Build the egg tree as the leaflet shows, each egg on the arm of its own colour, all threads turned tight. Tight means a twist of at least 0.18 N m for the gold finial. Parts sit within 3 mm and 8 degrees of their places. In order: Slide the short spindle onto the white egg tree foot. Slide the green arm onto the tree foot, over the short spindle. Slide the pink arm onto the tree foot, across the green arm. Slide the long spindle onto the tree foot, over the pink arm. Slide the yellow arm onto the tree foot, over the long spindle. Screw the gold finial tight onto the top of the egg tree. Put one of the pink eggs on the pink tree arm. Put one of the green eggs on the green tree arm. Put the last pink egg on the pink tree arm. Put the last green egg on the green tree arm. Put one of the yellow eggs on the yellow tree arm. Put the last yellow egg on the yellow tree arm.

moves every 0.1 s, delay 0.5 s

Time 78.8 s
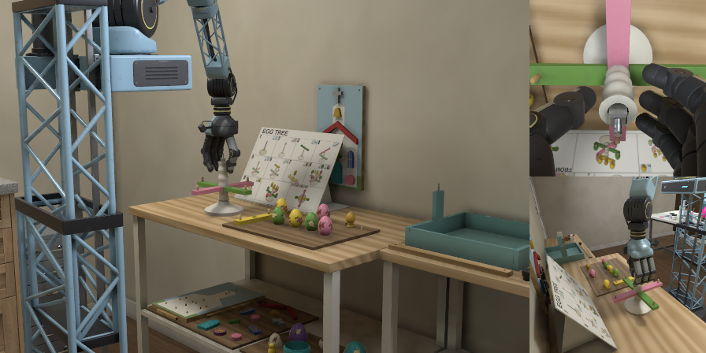C509 R464592855500600500434500575046t500465676i530533678m500533678r470533678e446430788

R521497460t500503500
R523516456t500499500
R523525459m500499500e519502495
R521531461t500499500
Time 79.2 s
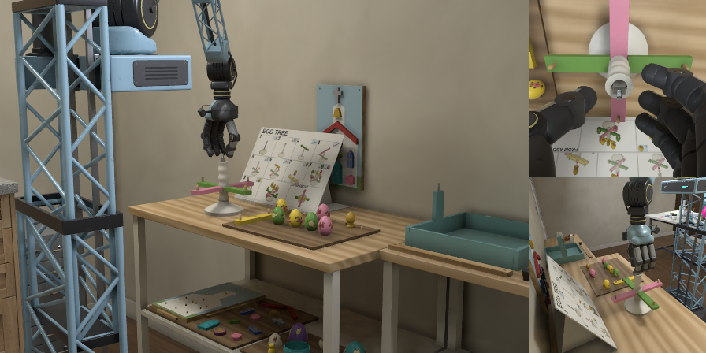C509 R464577855500600500434500575043t500466676i530532678m500532678r470532678e445418783

R520534463500499500500
R519536464
R519538466
R517540468
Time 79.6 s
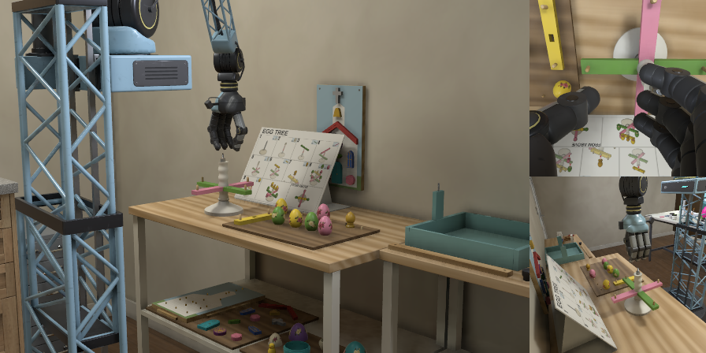C509 R472573841500600500434500575039t500469676i530530678m500531678r470530678e451409776

R515541471
R513541475
R511539480
R507533487
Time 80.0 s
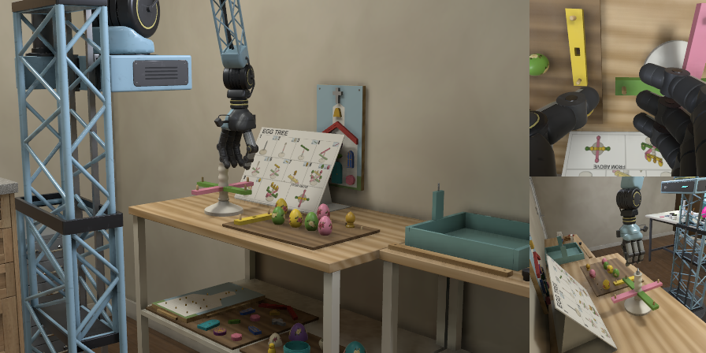C509 R480587825500600500434500575039t500468676i530530678m500530678r470530678e461414776

R503524494
R501512497
hold
hold
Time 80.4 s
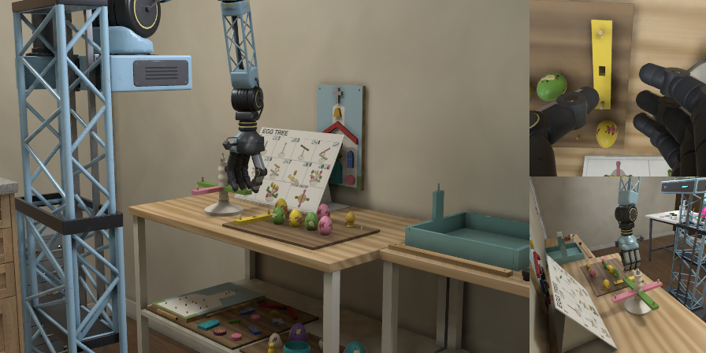C509 R487604813500600500434500575039t500468676i530530678m500530678r470530678e471426777

hold
R501511499500499500500
R503521498
R503527498
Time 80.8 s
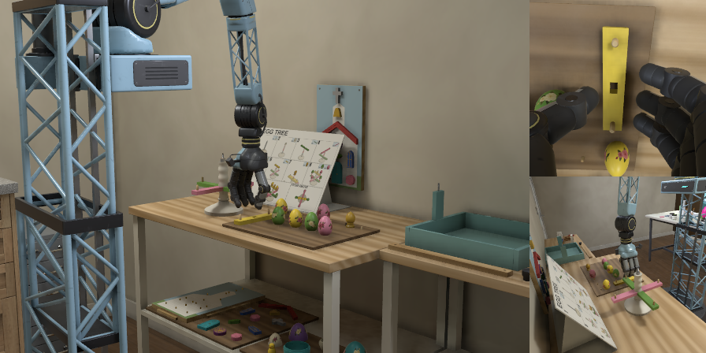C509 R489615809500600500434500575039t500468676i530530678m500530678r470530678e474434779

R502524500t500501500i500499500m500499500r500498500
R500516499t500505500i500495500m500495500r500495500
R500507500
Rr500495500
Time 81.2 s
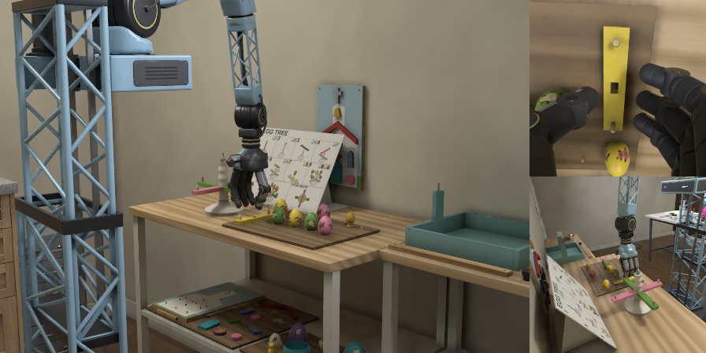C509 R489616809500600500433500575039t500468676i530530678m500530678r470530678e475435779

Rt500505500i500495500m500495500r500495500
Rt500505500r500495500
Ri500495500m500496500
Rt500501500i500499500m500501500r500499500
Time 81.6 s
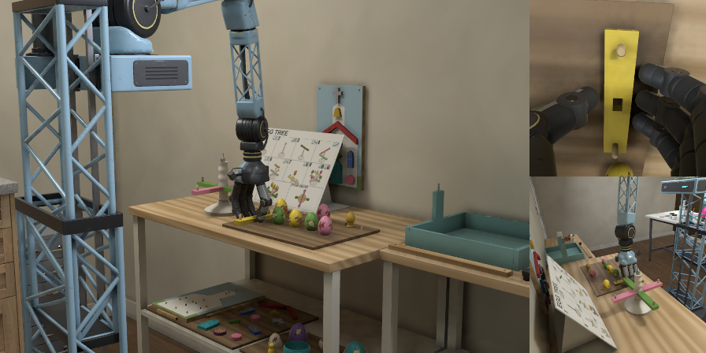C509 R490626808500600500433500574037t500468676i530529678m500529678r470528678e477444781

Rt500507498i500498499m500497499r500497499
R499501500t500514495i500495498m500494498r500494498
R499500500t500517494i500493498m500492498r500492497
R499498501
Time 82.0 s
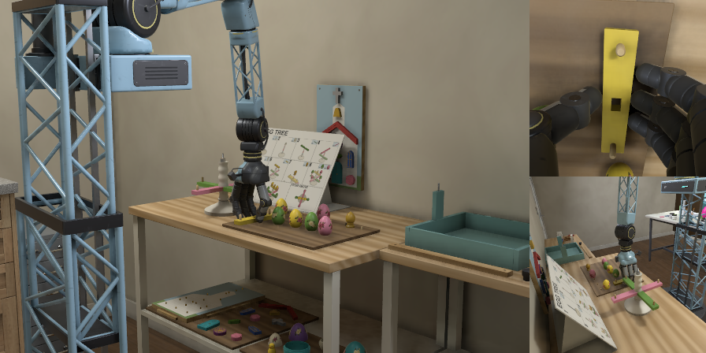C509 R490626809500600500433500574029t500471676i530526678m500523678r470523678e477444781

R500490500i500493498m500492497r500492497
R500480500m500492498
R497468501500498500500t500513496
R492460502500494500500
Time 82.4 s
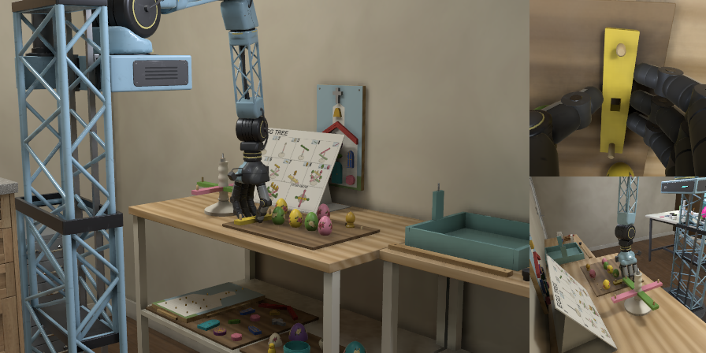C509 R490626808500600500433500574026t500473676i530524678m500523678r470522678e476444781

R485456505499488500500r500492498
R478456507499483500500e479461494
R473458512499477500500e477463495
R470460515500473500500e479467494
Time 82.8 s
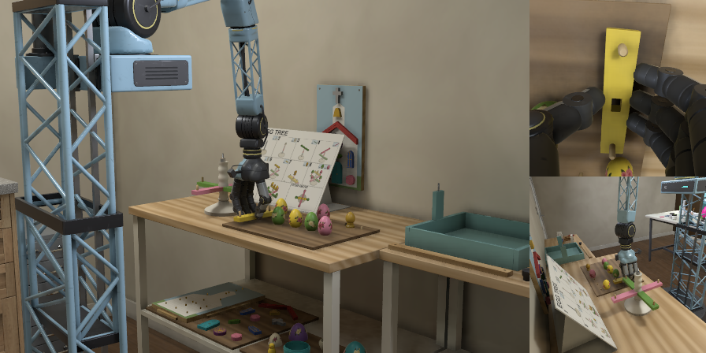C509 R490622809500600500433500574025t500474675i530524678m500522678r470521678e476441780

R469463519500471500500e482471493
R469466521499469500500
R471469525499468500500t500512496i500494498
R473471527499468500500
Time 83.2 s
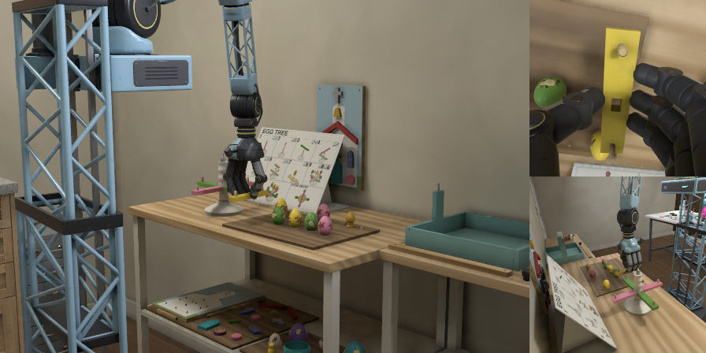C509 R484605811500600500422500563025t500474675i530524678m500522678r470521678e470425777

R477474529500468500500r500493497
R479477532500467500500
R482480535500467500500
R485482537500468500500
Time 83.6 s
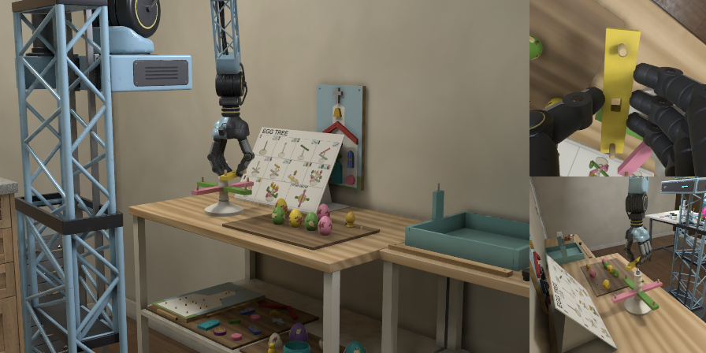C509 R471589818500600500403500526025t500474675i530524678m500522678r470521678e462412774

R489487535500470501500
R492492533500473501500e507514505
R495499525500480500500e503514507
R495503517500488500500
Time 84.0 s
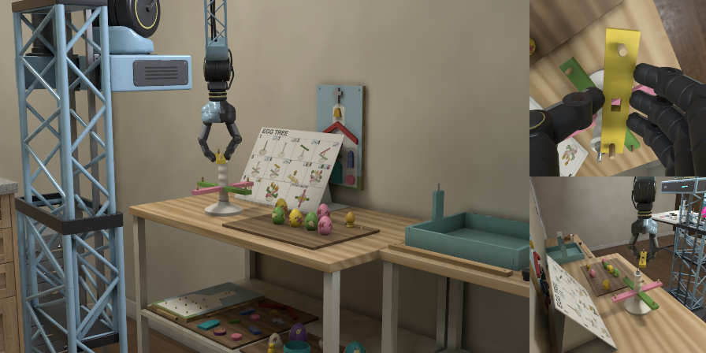C509 R461578830500600500402500479025t500474675i530523678m500522678r470521678e461408772

R498504508500494500500
hold
R501500499501500500500
R499500499
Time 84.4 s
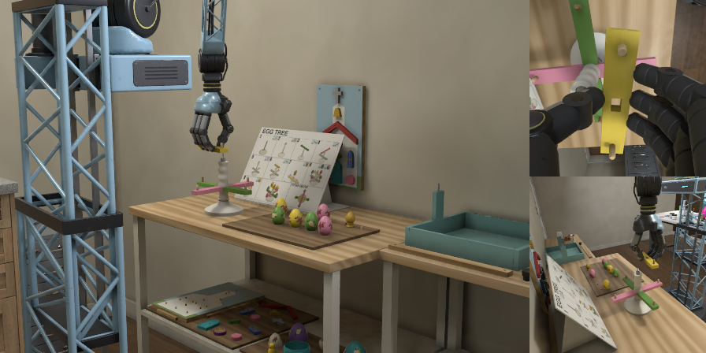C509 R456572845500600500421500439025t500474675i530523678m500522678r470521678e464412773

hold
hold
hold
R508500503
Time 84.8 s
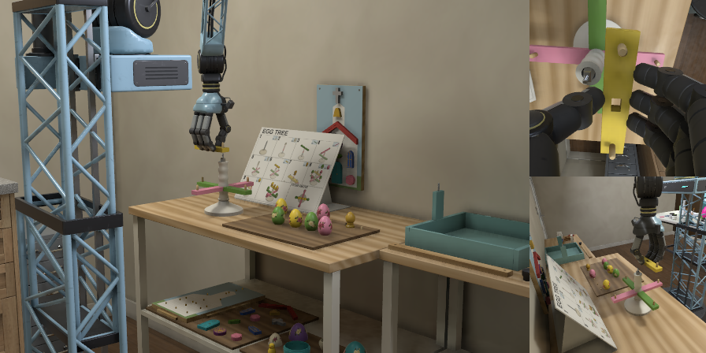C509 R455573849500600499429499430025t500474675i530523678m500522678r470521678e465416775

R516501507499499501500
R523503510499497501500
R525505511499497501500
R517510508
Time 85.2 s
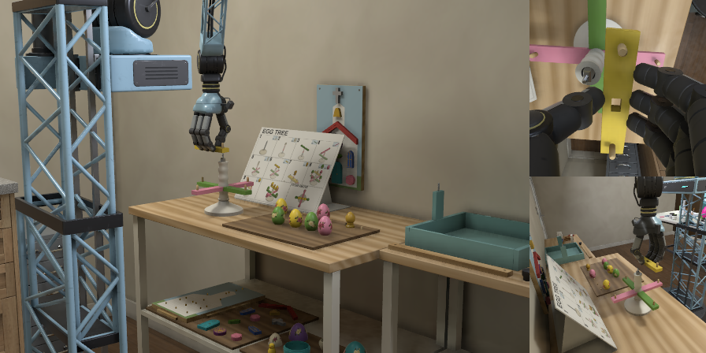C509 R455573849500600500428500430025t500474675i530523678m500522678r470521678e465415775

R507514503
R501513501
R500510500
R500507499
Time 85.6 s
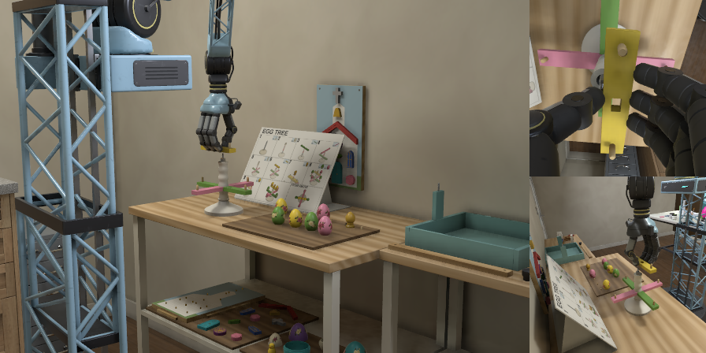C509 R462574853499600499430498428025t500474675i530523678m500522678r470521678e469419775

R500506499
R500505499
R500505499
R500506500
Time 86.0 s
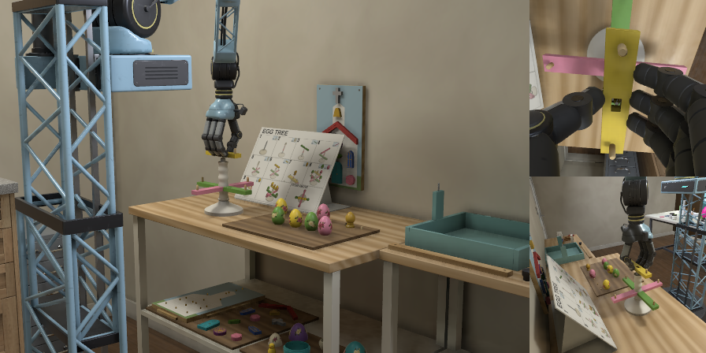C509 R465579854499600498431498428025t500474675i530523678m500522678r470521678e472425776

R500507500
hold
hold
hold
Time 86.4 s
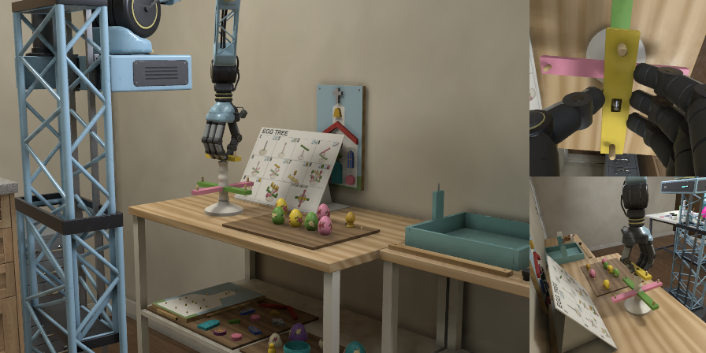C509 R465582854499600498431498428025t500474675i530523678m500522678r470521677e472426777

Ri500495499m500492497r500495499
Rt500502502i500509503m500502502r500508504
Rt500477508i500542506m500521505r500538506
Rt500451506i500576495m500548505r500574497
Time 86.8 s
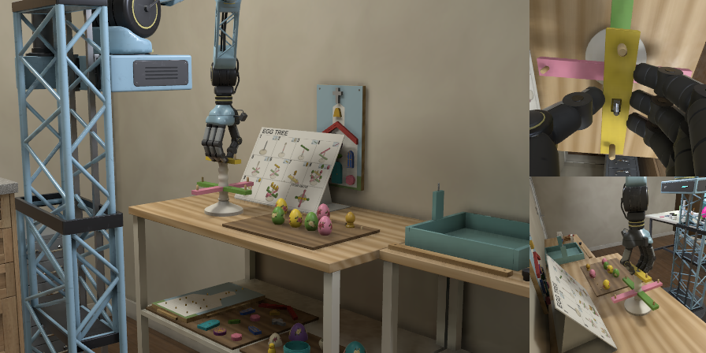C509 R465584854499600498431498428025t500474675i530523678m500522678r470521677e472428778

R500501499t500439499i500586479m500560499r500585482
Rt500451494i500562474m500547496r500559480
Rt500473494i500531481m500527494r500528486
Rt500487496i500513490r500516489
Rt500493497r500512491
R500498500t500498498m500500499
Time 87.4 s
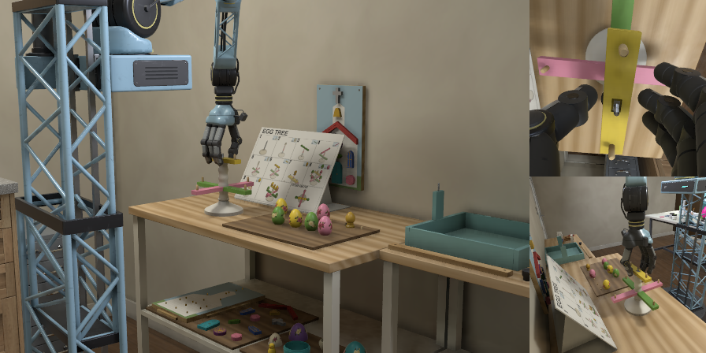C509 R465584854499600498431498428061t500457682i530561684m500542683r470556684e472428778

R500490500t500503499m500496500r500504496
R501480500t500507499m500492499
R502468499t500509499m500490499
R506463495500501500500t500510499m500490499
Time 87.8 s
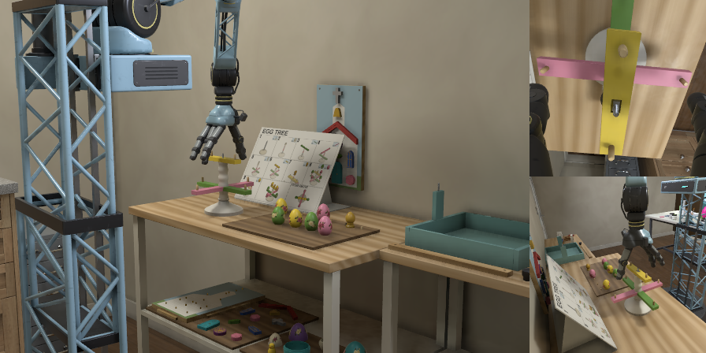C509 R465584854499600498431498428152t500410677i530624658m500589679r470619662e472428778

R521472486500506500500t500509500m500490500
R536488476500511500500t500508500m500490500
R546502470500513500500t500507500m500489500
R547508469499514500500t500506500m500488500
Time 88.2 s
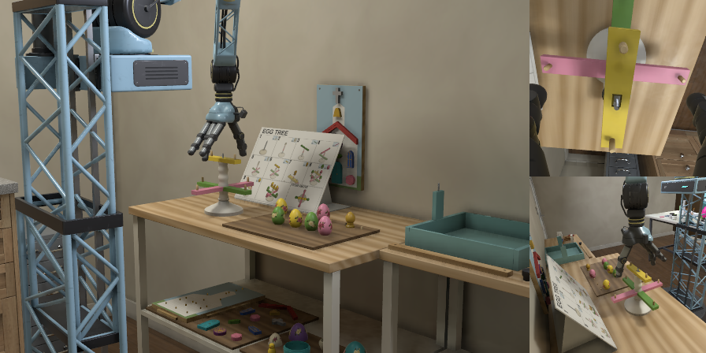C509 R465580854499600499431498428150t500412676i530625657m500585679r470622659e472425776

R546512470500514500500t500507499m500488500
R545513470500513500500t500507499m500488500e519501487
R545515470500513500500t500508500m500489500
R544515471500513500500t500508500m500489500
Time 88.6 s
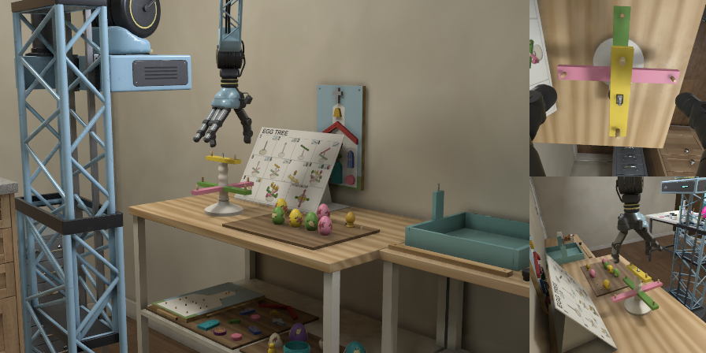C509 R473569849499600499425499434126t500423676i530625657m500572678r470620661e475416769

R545516471500513500500t500509500m500488500
R545517470500513500500t500510500m500488500
R544518470500513499500t500510500m500488500
R544518471500513499500t500510500m500488500
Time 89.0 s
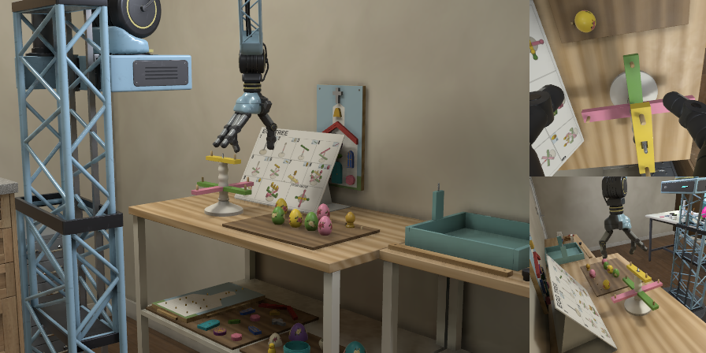C509 R492573836499600499414499450104t500431676i530625657m500558678r470620661e484415763

R543518471500512499500t500509500m500489500
R544519471500513500500t500510500m500495500
R544519472500513500500t500511500m500496500
R543520471500513499500t500512500
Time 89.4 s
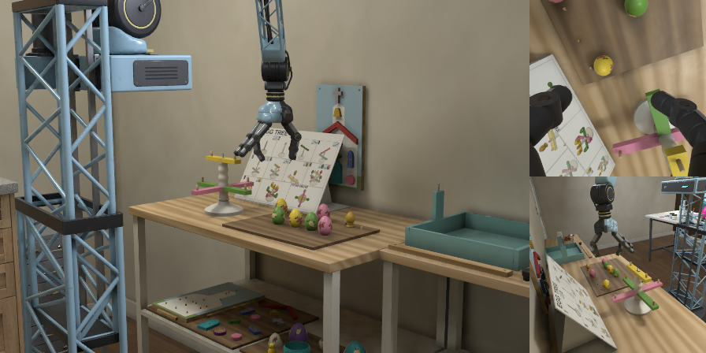C509 R510580824499600499406498467082t500440676i530625657m500545678r470620661e494418757

R543521472500512499500t500512500
R542521472500512499500t500502500m500497500e519520488
R543522472501512499500t500507499i500497502m500487497r500502498e519521487
R541523472501512499500t500502500i500500499m500501500r500504496
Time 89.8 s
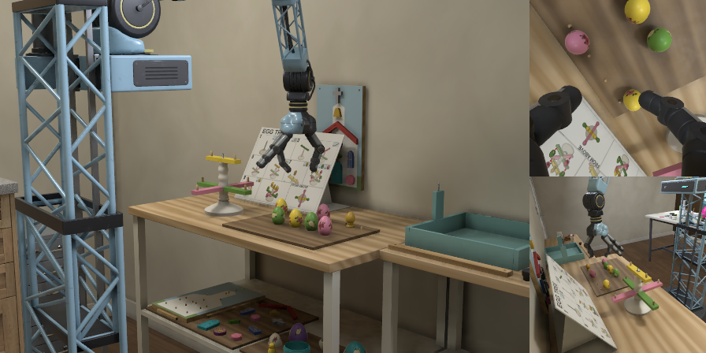C509 R528588812499600499401499485059t500450676i530625657m500532678r470620661e503424751

R539523474500511500500t500505500i500501499m500503501
R535523477500510500500r500503497
R526521483500508499500t500503500
R515516490501505499500m500501500
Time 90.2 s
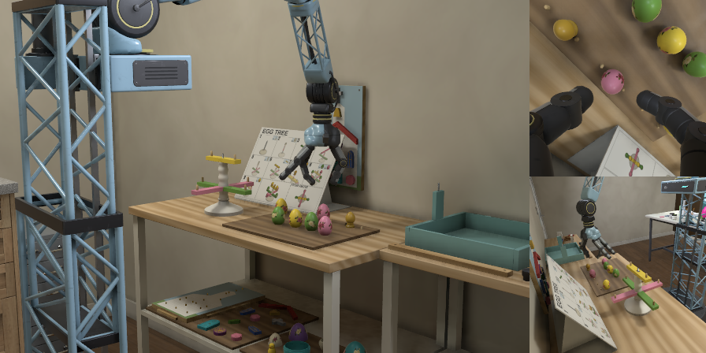C509 R547597801499600499400499503045t500462676i530625657m500530678r470620661e512432745

R506508496r500503497
R502503498r500503497
hold
Rr500505496
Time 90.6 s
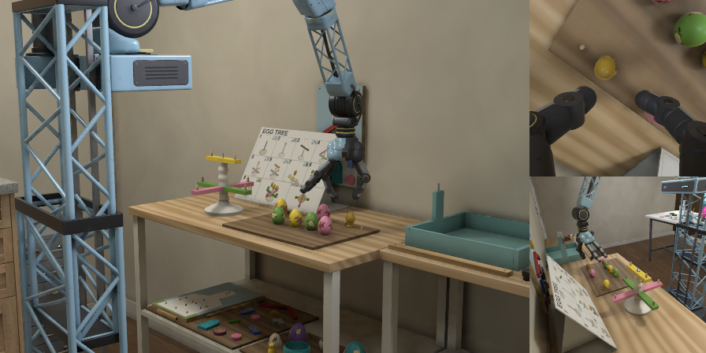C509 R563606790499600499402499520041t500466676i530625656m500529678r470619662e520442739

R499498500r500506495
R499493500
R499489501r500505496
R497491502r500505496
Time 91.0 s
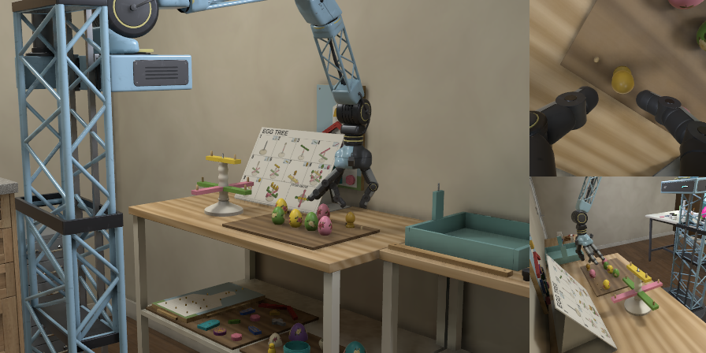C509 R567611787500600500403499524040t500467676i530625657m500530678r470616664e523447737

R495498503r500505496
R496506503r500503497
R498510501
R500508500
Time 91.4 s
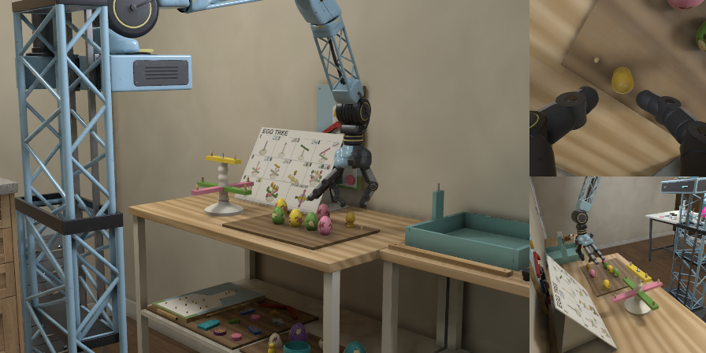C509 R567610787500600500403500524040t500467676i530625657m500530678r470619662e522446737

hold
hold
hold
R500511499
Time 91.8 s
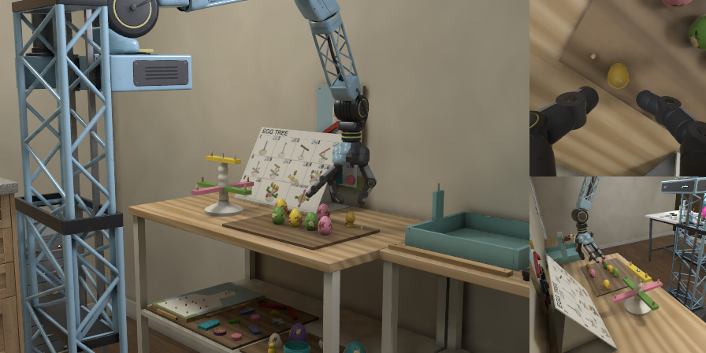C509 R565609789500600500403500524040t500467676i530625657m500530678r470623658e522444738

R500521499
R500528499
R501526501t500502500m500498500
R500518500t500505500m500495500
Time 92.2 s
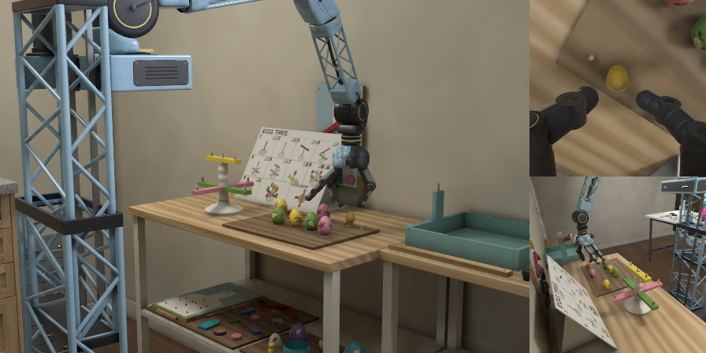C509 R565611789500600500403500524040t500467676i530625657m500530678r470624657e522446738

R499508500m500495500
R500501500t500505500m500495500
Rt500505500m500495500
Rt500502500m500499500
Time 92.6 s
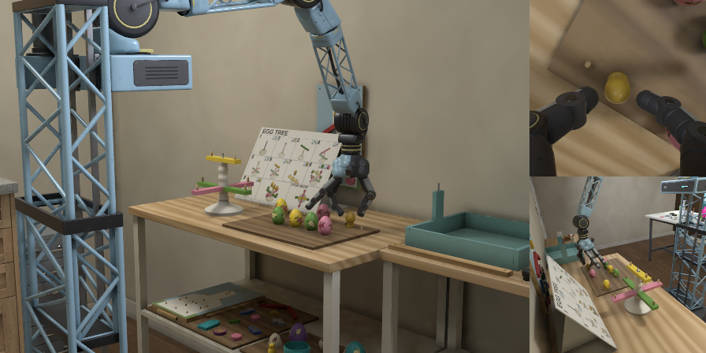C509 R565619788500600500403499524040t500467676i530625657m500530678r470624657e523452739

Rt500504499i500498502m500493498r500498501
R500498500t500508497i500494505m500486495r500493506
R500491500t500511496i500493506m500482493r500493506
R498481501500499500500i500493506m500485495r500492506
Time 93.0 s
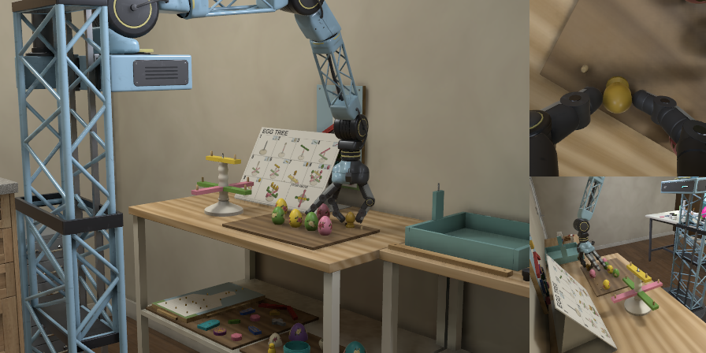C509 R565623788500600500403500524030t500472676i530625657m500525678r470624657e523457740

R488471507500495500500i500492506m500484495r500492506
R477467515499490500500i500492506r500492506
R468467522499486500500t500510497i500492506r500492505
R463469525500484500500i500492505r500492505e480468515
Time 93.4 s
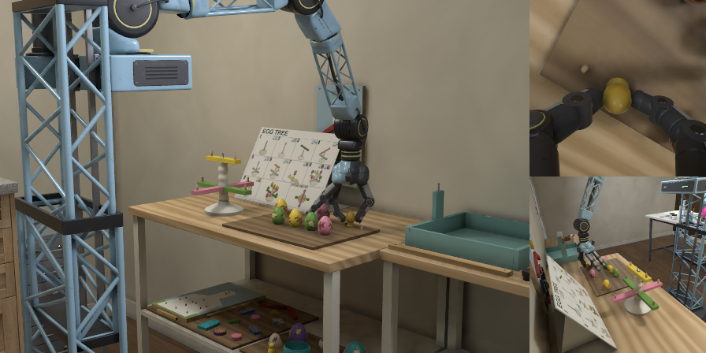C509 R565622788500600500403500524024t500474675i530620661m500522677r470619661e523456739

R460470525500483500500i500493505m500485495r500492505
R459472526499483500500t500509497i500496502m500486495r500492505
R459474527499482501500i500497502r500492504
R459475527500482501500i500501499r500494503
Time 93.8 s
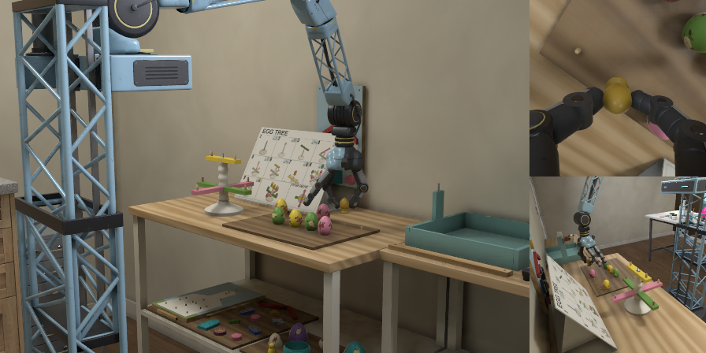C509 R559611792500600500401500515024t500475675i530613667m500522678r470611667e520447740

R459475527500482501500m500487495r500496502
R457476527500482500500t500509498r500496502
R457477528499481500500
R458478528500482500500
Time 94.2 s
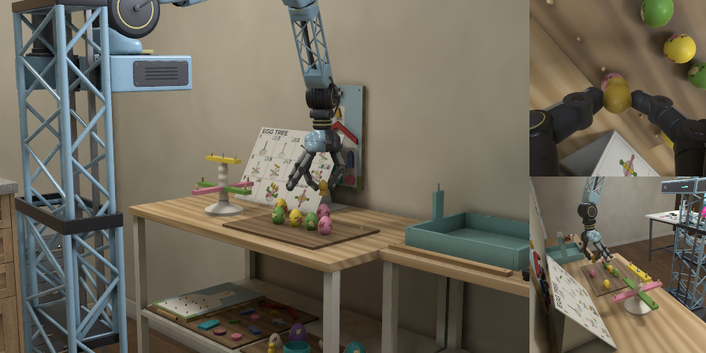C509 R543599803501600500401501490024t500475675i530606672m500522678r470602673e511433747

R458479527500482501500
R458479527500481501500m500487496
R457479528500481500500t500508498m500488496
R456481528500481500500e479490513
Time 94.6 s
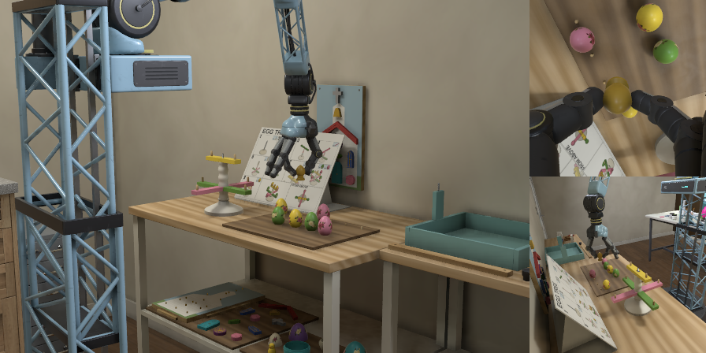C509 R525588814501600500407501464024t500475675i530603674m500522678r470596676e504425751

R455481529500481500500t500507498
R456482528499481500500m500489497
R457483528500481501500t500506498m500490497
R457485529500481501500
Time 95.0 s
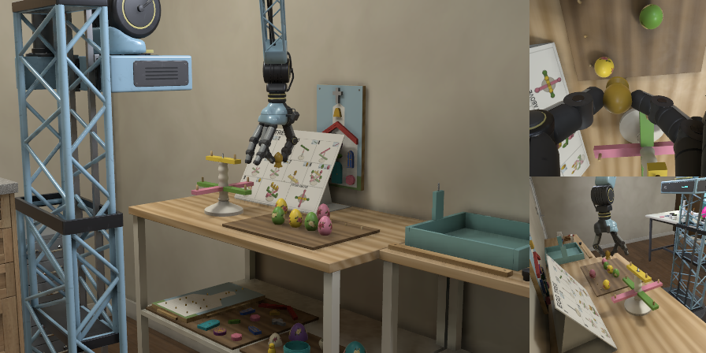C509 R508579826500600500420500440024t500475676i530603674m500522678r470595677e496419755

R457487529500481500500
R455489528500481500500m500490497
R458493527500482500500
R463498524500484500500m500491497
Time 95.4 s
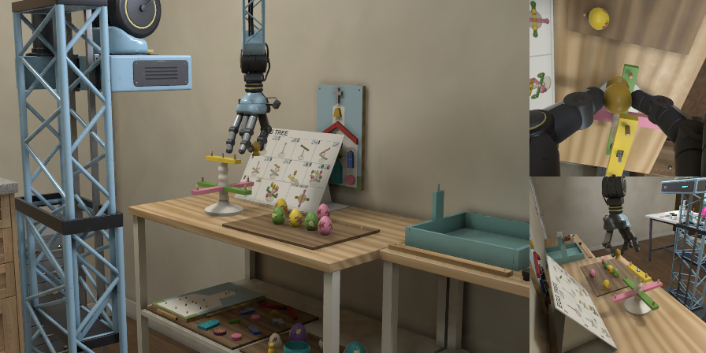C509 R489572837501600500440500420025t500475676i530603674m500522678r470595677e487415761

R473506518500488500500
R484511510500493500500t500505498
R493509504501497501500
hold
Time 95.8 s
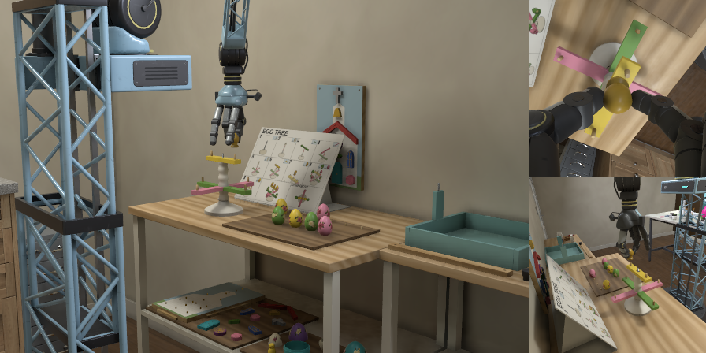C509 R471566849500600500464500407025t500475676i530603674m500522678r470595677e481416766

R500499499
Rt500507498m500489496
hold
Rt500508498m500488496
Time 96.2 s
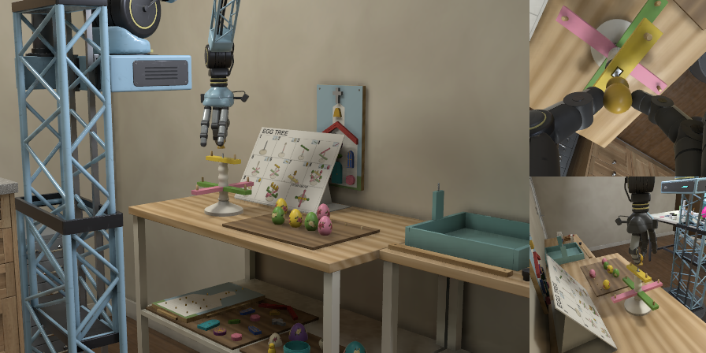C509 R461569856500600499478499402025t500475676i530603674m500522678r470595677e476421772

R503502499
R506507498
R507510498
R504510499
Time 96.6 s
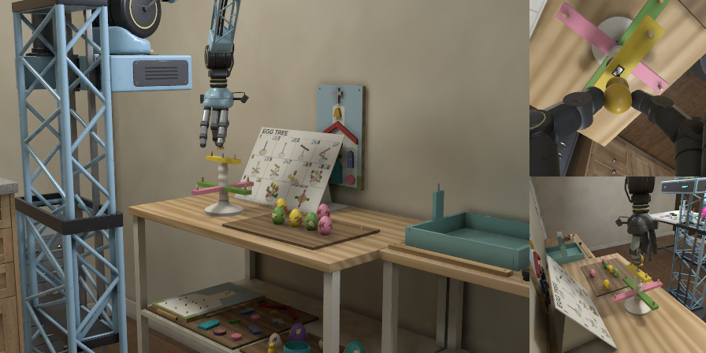C509 R461569856500600500479500402025t500474675i530603674m500522678r470595677e476421772

R501507500
R500505500
R501505500500500499500
R501505499
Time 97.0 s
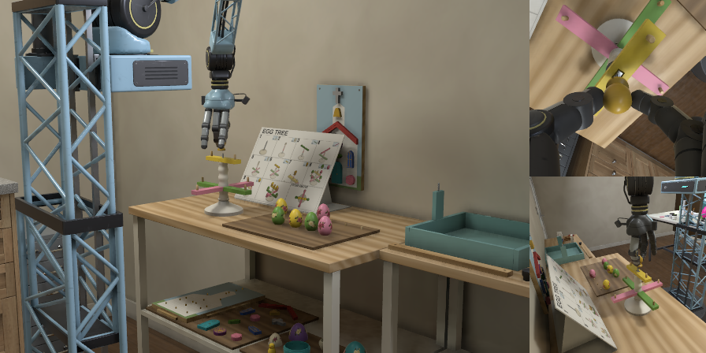C509 R462571856500600500479500402024t500475676i530603674m500522678r470595677e477422772

R500505500t500507498m500489497
R500504500
R501504500
Rm500489497
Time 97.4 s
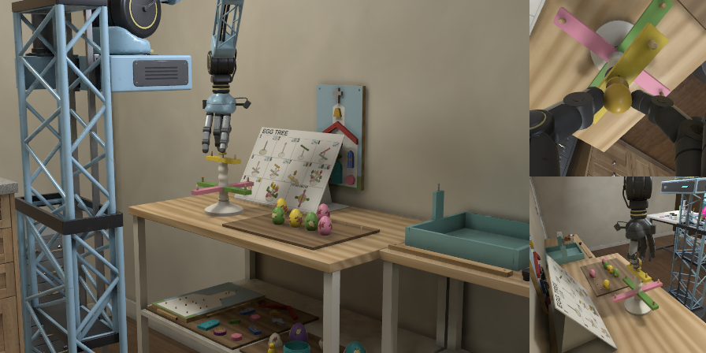C509 R463574856500600500479500402024t500475676i530603674m500522678r470595677e478424773

Rm500490497
Rt500506498
hold
R501502499500505500500m500491497
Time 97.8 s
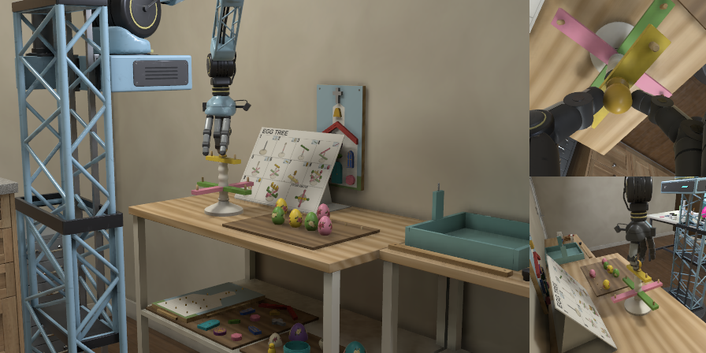C509 R463576856500600500479500402025t500475676i530603674m500522678r470595677e477426774

R501502500500514500500t500505498
R501502500500527500500t500505499
R501502500500540500500
R501501500500549500500t500507498m500488497
R501501500501553500500e475490508
R501501500501554500500m500489497
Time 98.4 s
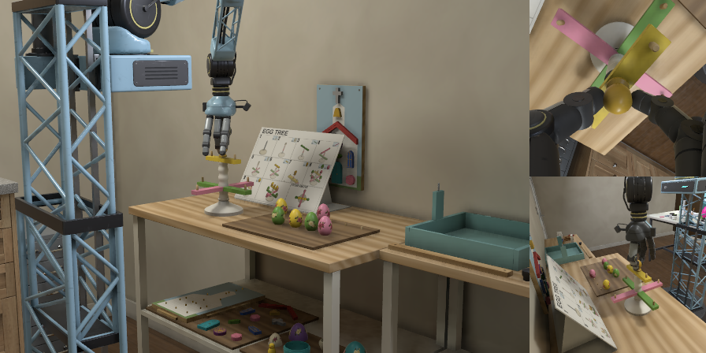C509 R463576856500600500476500403024t500475675i530603674m500522678r470595677e477426774

R501501499500554500500
R501501499500554501500e473494509
R501501499500555501500
R501501499500556500500
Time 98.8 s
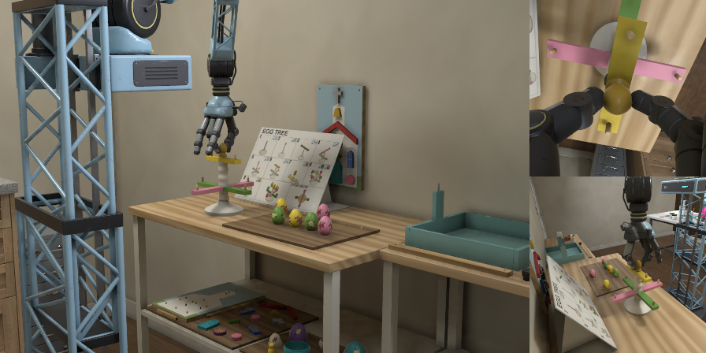C509 R463576856500600500432500427025t500475676i530603674m500522677r470595677e471423776

R501501499500556500500
R500501498500556500500t500506498m500490497
R500501498500556500500
R500501499500557500500
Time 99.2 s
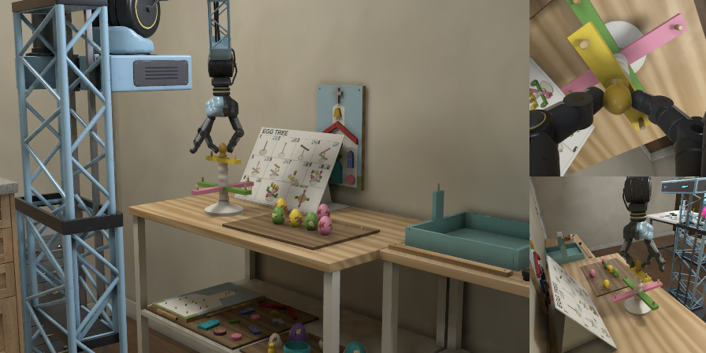C509 R463576856500600500400500496024t500475675i530603673m500522678r470595677e460420779

R499500499500557500500
R499500499500556500500
R499501499500556501500e470504507
R498500499500556501500
